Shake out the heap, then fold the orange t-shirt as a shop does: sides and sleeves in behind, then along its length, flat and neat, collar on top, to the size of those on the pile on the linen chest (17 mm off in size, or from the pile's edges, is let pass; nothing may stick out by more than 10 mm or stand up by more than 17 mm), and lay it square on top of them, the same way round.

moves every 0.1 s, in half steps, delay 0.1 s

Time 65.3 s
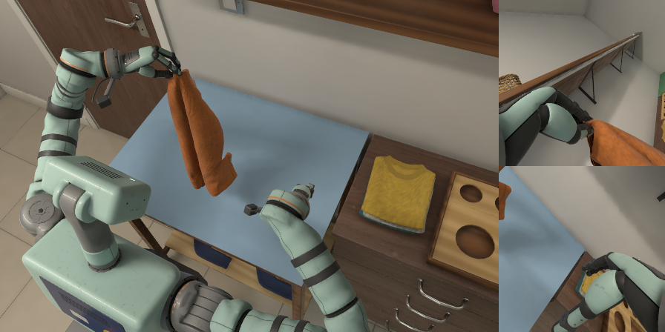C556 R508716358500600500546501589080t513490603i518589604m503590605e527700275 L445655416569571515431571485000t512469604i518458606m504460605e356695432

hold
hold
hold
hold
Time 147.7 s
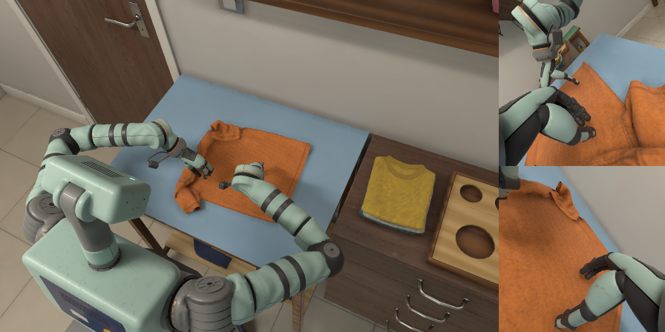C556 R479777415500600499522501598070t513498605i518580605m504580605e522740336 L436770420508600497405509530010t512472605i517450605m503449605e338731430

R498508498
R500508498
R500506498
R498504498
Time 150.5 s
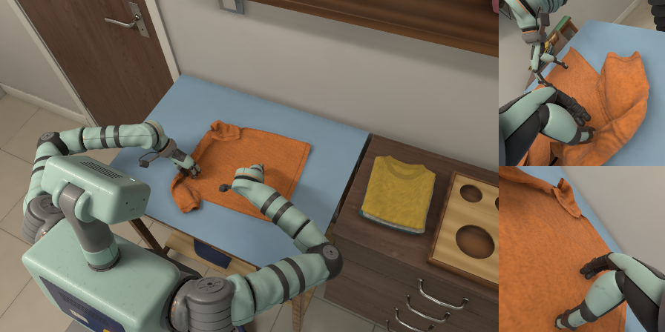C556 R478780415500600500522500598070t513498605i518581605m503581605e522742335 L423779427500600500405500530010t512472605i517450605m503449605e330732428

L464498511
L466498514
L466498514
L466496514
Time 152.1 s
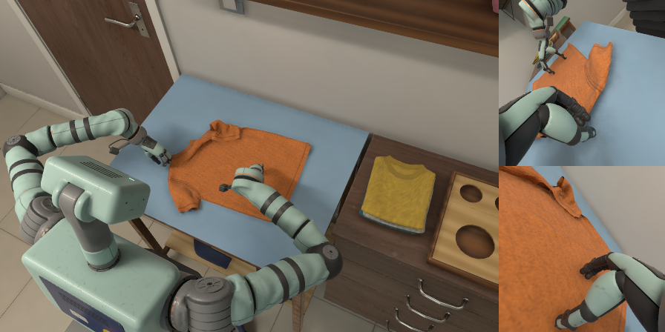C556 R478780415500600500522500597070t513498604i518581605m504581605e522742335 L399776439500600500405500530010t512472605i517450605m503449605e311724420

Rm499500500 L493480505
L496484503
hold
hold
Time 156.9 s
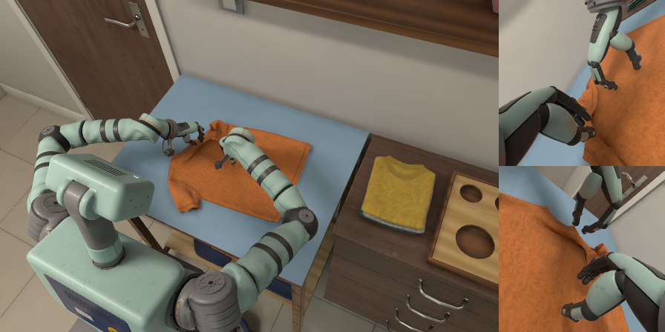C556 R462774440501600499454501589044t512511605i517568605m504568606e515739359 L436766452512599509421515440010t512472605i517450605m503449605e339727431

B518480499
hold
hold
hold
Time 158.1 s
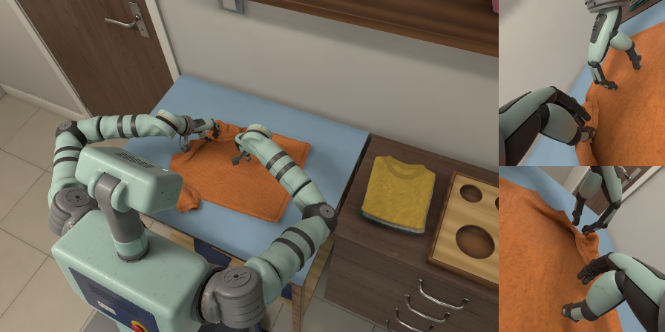C556 R469774442500600499454501589044t512511605i517568605m504568606e522739361 L443766454512599509421514440010t512472605i517450605m503449605e345727433

R502502498 L496506497507494491500t500509500i500491500m500492500
R498504498 L492508497512492487500t500512500i500488500m500489500
R498504498 L490512499514490484500m500491500
R498506498502500500500 L490514499517488480500
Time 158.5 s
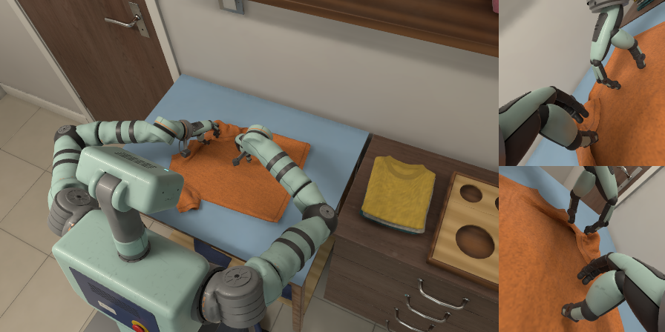C556 R470775442500600499454501589044t512511605i517568605m504568606e522739361 L442768454518597516425524438028t512481605i517440605m503440605e343730431

R501508496 L492516499519488480500
R501510496 L496520499519488482500
R500512498 L500522502517486482500
R500510498 L503520504516486484500
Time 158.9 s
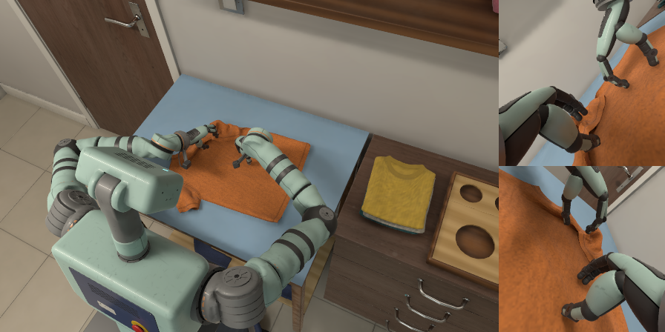C556 R470778442500600500454500589044t512511605i517568605m504568606e521741360 L441772455530591530436543436035t512484605i517437605m503437606e339740426

R500508498 L507518509516486486500
R500504498 L510510513511490491500
L512504516507496495500
L514500516
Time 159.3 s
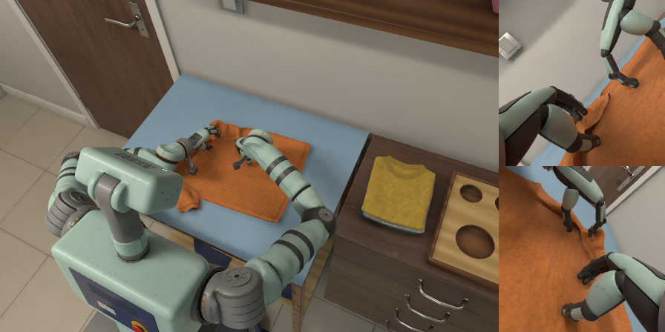C556 R470780442500600500454500589044t512511605i517568605m504568605e521742360 L443776459535584542446554435035t512484605i517437605m503437606e341752422

Rt501500500m500500499 L514498518
L513496520
L514496518e517492512
Rm499500500 L512496514
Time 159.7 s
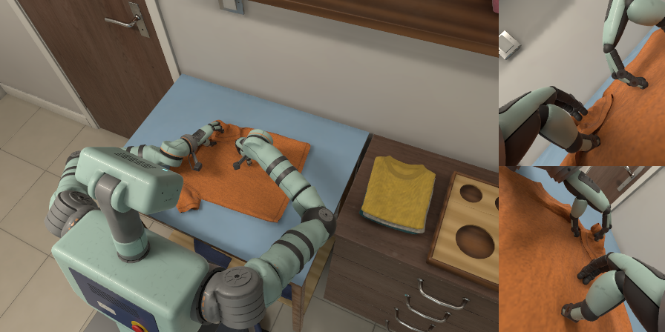C556 R470780442500600500454500589044t512511605i517568605m504568605e521742360 L446776463535584542446555436035t512484605i517437605m503437606e344751424

L509498511
hold
Rm500500501
Ri501500501
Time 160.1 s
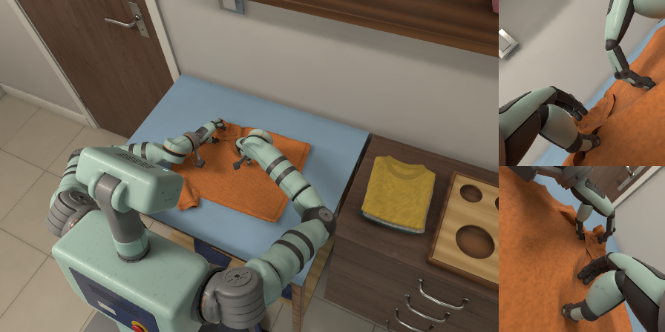C556 R470780442500600500454500589044t512511605i517568605m503568605e521742360 L448776465535584542446555436035t512484605i517437605m503437606e345751424

hold
hold
Lt501501499
hold
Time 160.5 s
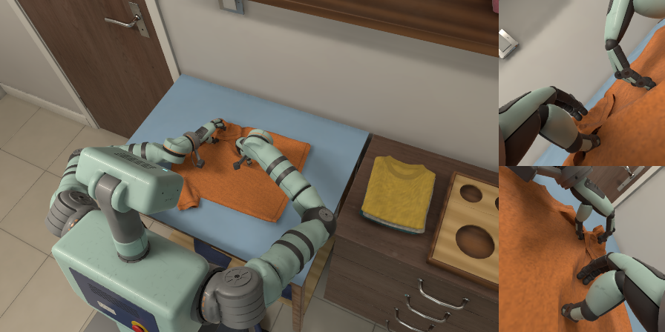C556 R470780442500600500454500589044t513511605i518567606m503567605e521742360 L448776465535584542446555436035t512484605i517437605m503437606e345751424

Ri500500499 Lt500494500i500505500m500506500
L502498500t500495500
Ri500501499 Li500505500m500506500
L502498500t500496500i500505500m500506500
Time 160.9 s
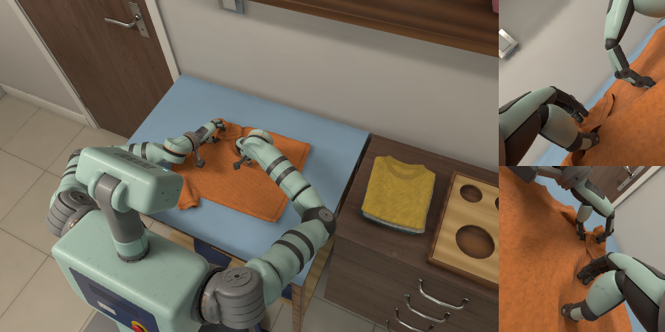C556 R470780442500600500454500589044t513511605i518567605m503567605e521742360 L448776465535584542446555436027t513481604i517441605m503442606e345751424

Li500505500m500506500
L500500500t500496500i500505500m500506500
Rm501501500 L500500500t500496500i500505500m500506500
L502498500t500496500i500505500m500506500
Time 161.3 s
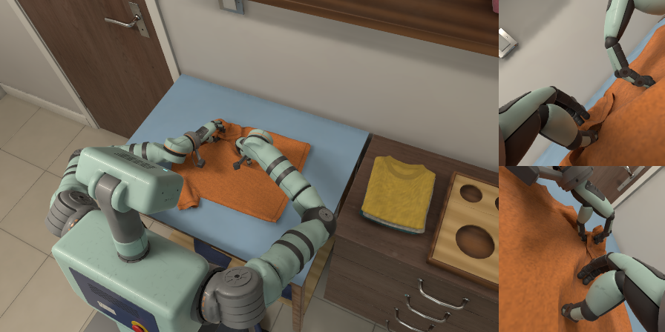C556 R470780442500600500454500589044t513511605i518568605m503567605e521742360 L448777466535584542446555436017t513477604i517447605m503449606e346751424

Rt501500499 L502498500t500496500i500506500m500506500
Ri500500501 L502498500500498500500t500496500i500506500m500506499
L500500500t500496500i500506500m500506499
Lt500496500i500506499m500506499
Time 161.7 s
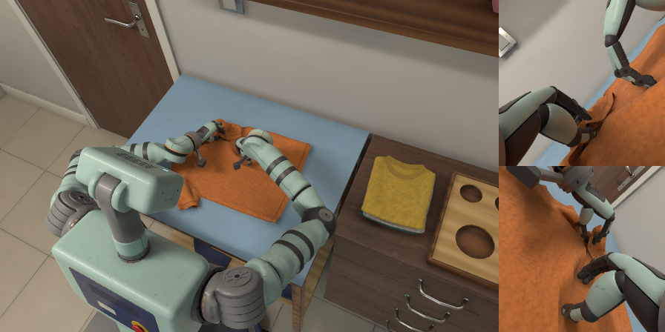C556 R470780442500600500454500589044t513511604i518568605m504568605e521742360 L448777466535584542447555435005t513473604i517453606m503456605e346752424

Rt501500501m499501501 L500498500t499495500i500506499m500505500
Rt500500501 Lt499495500i500506499m500504500
Lt500494500
Lt500496499i500502499m500502499
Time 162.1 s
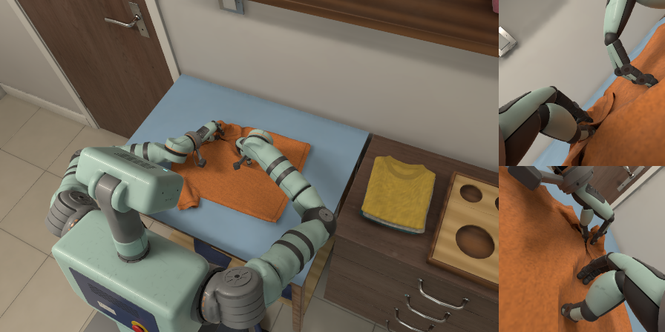C556 R470780442500600500454500589044t513511604i518568606m503568605e521742360 L448777466535584542447555435000t513471606i518458605m503460606e346752424

Ri500500499 Lt502482494i499510496m501507497
Lt504469485i498519490m502511493
Lt505461477i496526485m502514491
Lt505462477
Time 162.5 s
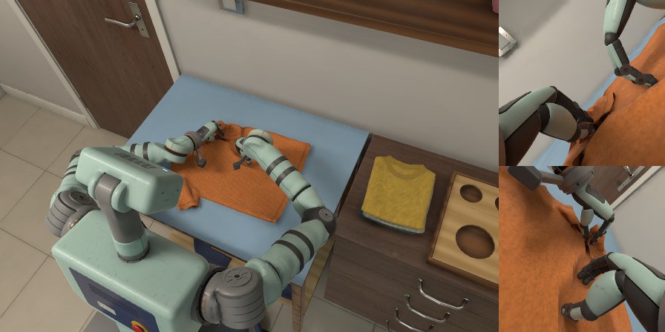C556 R470780442500600500454500589044t513511605i518568605m503568605e521742360 L448777466535584542447555435000t513469605i518458605m503462605e346752424

hold
Ri500500501 L500492498498500502500
L502482500496500503500
Rm500501500 L501472506495500505500
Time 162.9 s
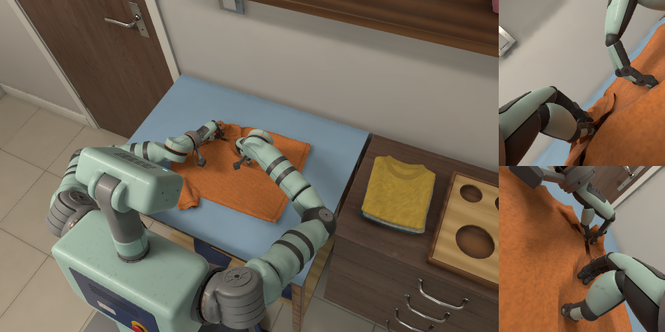C556 R470780442500600500454500589044t513511605i518568605m503568605e521742360 L448776466534585541447553434000t513469605i518458605m503462605e346751425

Rt499500500 L501462510495500505500t505462478
L502458512491502507500
L506458517489502509500
L507466521489500509500
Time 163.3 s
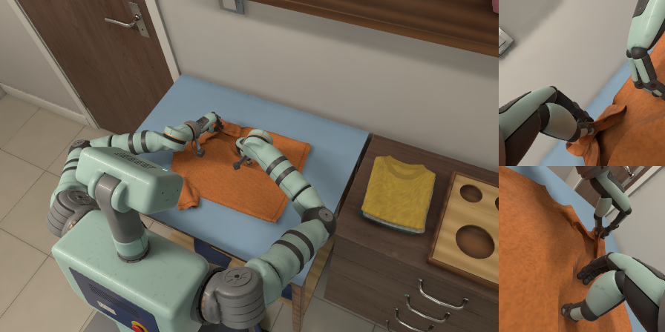C556 R470780442500600500454500589044t513511605i518568606m503568605e521742360 L449769469530588536444547432000t513469605i518458605m503462605e347745428

Ri500500499 L507478523488500511500e522462519
L506488527488498511500e524466517
L510492534489498509500
L513494538489498509500
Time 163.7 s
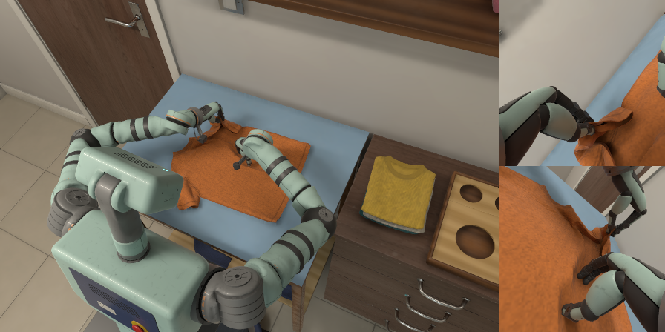C556 R470780442500600500454500589044t513511605i518568605m503568605e521742360 L450766475523593528441536428000t513469605i518458605m503462605e352736432

Rm501500500 L515496542488498511500
L515496542488496511500
Ri500500501 L515496540489496509500
L515498538491498509500
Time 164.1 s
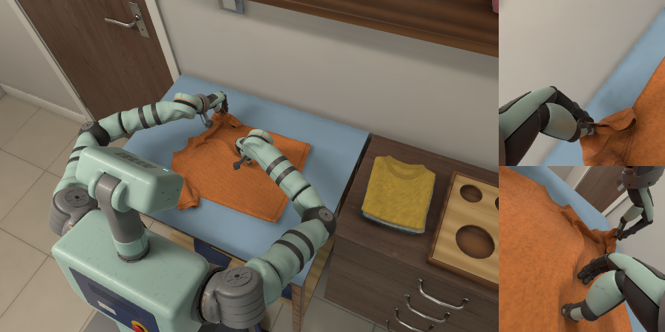C556 R470780442500600500454500589044t513511605i518568605m504568605e521742360 L453765484516597520440525424000t513469605i518458605m503462605e360732435

L514500532491498509500
Rm500501501 L512508528491496507500
L512518528491496507500
Rm499501501 L511526524491498507500
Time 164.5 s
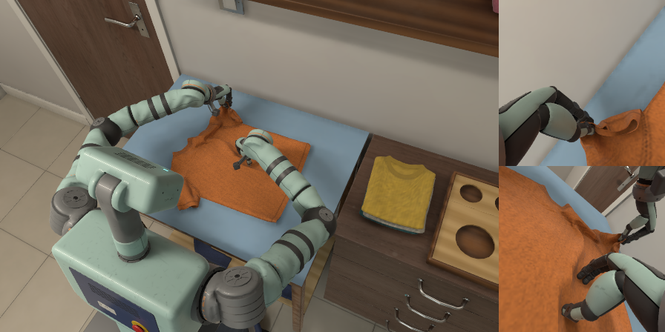C556 R470780442500600500454500589044t513511605i518568606m504568605e521742360 L456768493508599511441514421000t513468605i518458605m503462605e372730436

L510528519493498507500
L508526515495498505500
L507520509496498503500
Ri500500499m500501500 L503512504
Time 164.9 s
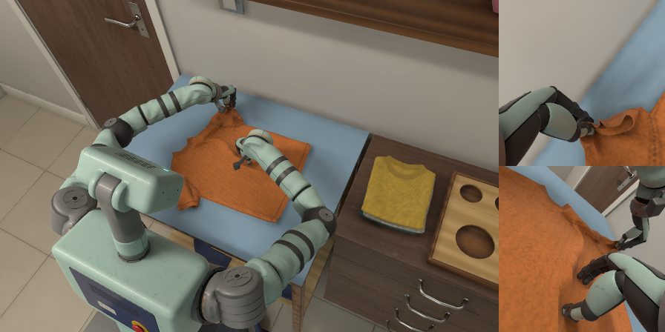C556 R470780442500600500454500589044t512511604i518568606m503568606e521742360 L458775496504600506441507419000t513468605i518458605m503462605e379731435

hold
hold
hold
Ri500500501
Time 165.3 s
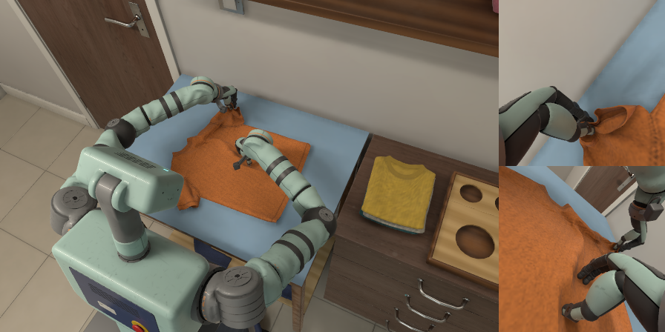C556 R470780442500600500454500589044t512511604i518568605m503568605e521742360 L458775497504600506442507419000t513468605i518458605m503462605e380731435

hold
Rt501500500 Lt505463479
L500500498t503472486i497517491m501506495
L504504499t501492496i499499499m500492500
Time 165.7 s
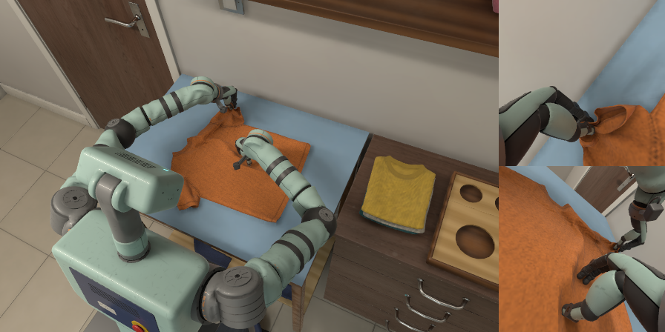C556 R470780442500600500454500589044t513511604i518568606m503568605e521742360 L458775497504600506442507419000t513468605i518458605m503462605e380731435

L506506499t500506500i499490500m500485501
L508504499t500510500i499486500m501485501
Ri500500499 L510502501t500512500i499487499m501487500
Rm499500500 L512498504t500506500i500494500m501495500
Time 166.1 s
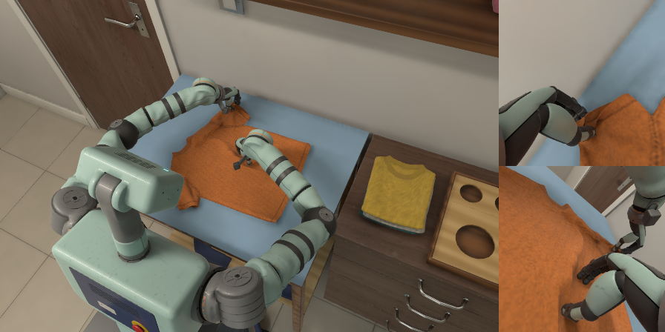C556 R470780442500600500454500589044t513511604i518568606m503568605e521742360 L460777497504600506442507419014t513474604i518447605m503448606e382732435

Rm499500500 L513494506i500499500
Rm500500501 L511492506t500499500m500501500
L506490501i500501500
Ri500500501 L500488498
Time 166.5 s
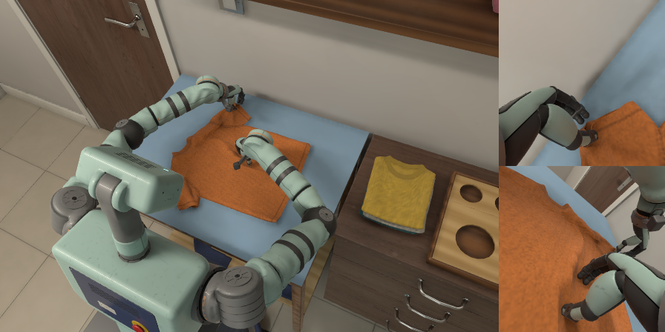C556 R470780442500600500454500589044t513511604i518568605m503568605e521742360 L463777499504600505441507419020t513477604i517444605m504444606e386731434

L498486498
Rt500499500m500501500 L498486498
L499484496
L499480496
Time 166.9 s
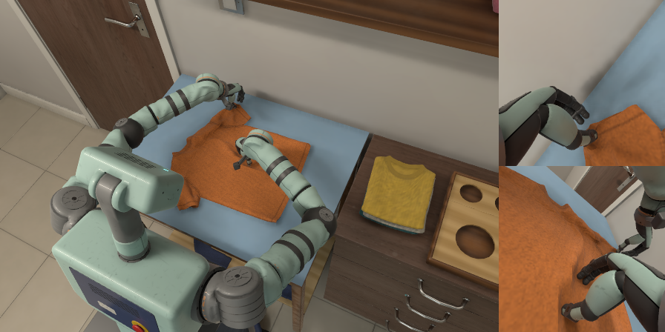C556 R470780442500600500454500589044t513511604i518567606m503568605e521742360 L463774499504600506442507419019t513477604i517444605m504445605e387730434

L499478496
L499478496
Rt499500500 L499478496
Ri500500499m501500500 L499478496
